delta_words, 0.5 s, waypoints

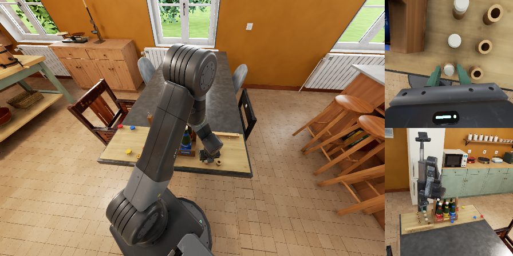R 88 714 380, -3 98 17, 99 0 15, 40. Base. Head -49 48. Camera 763, 0 74 67, 100 0 0

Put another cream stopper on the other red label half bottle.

R left 1 up 25 away 1 close 26 B500500500 E501500
